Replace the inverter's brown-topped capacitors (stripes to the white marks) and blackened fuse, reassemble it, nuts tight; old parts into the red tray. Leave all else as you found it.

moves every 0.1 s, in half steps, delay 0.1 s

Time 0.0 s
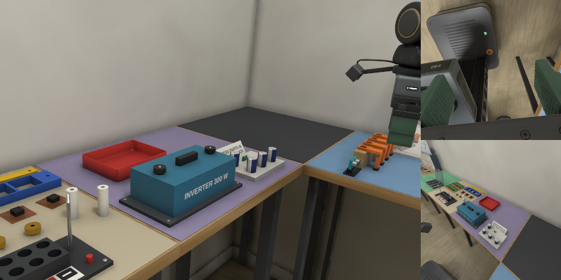C519 R591552416500600499543501590094e612472339

hold
B504500496
B513500486
B526499471
B539498455
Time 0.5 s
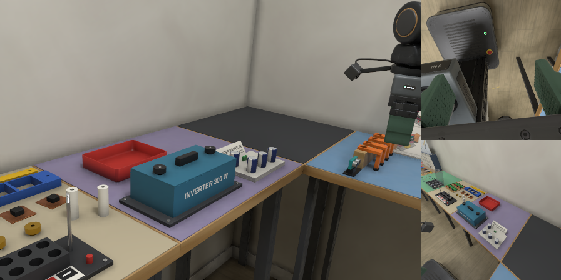C519 R590552417499600500545501590094e610472340

B550497444
R501500502 B557497438
B562496433
B564496431
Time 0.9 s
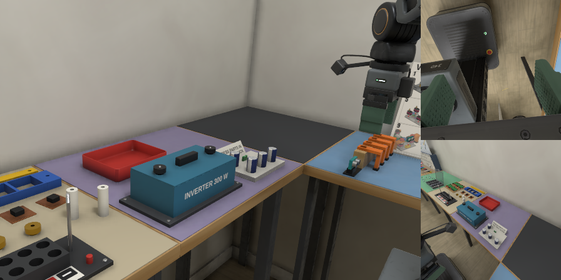C519 R586552434499600500560501580094e595472352

B565496430
B560496436
B553497443
R502500499 B544498454
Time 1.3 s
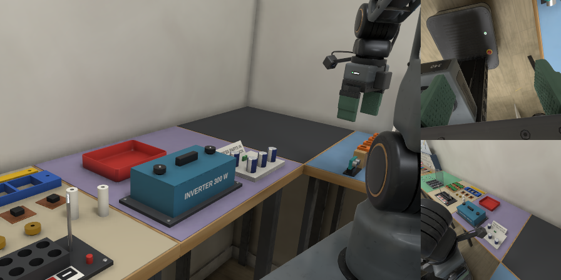C519 R585552453499600500575501566094e577472372

B533499465
B520499477
hold
R499498498
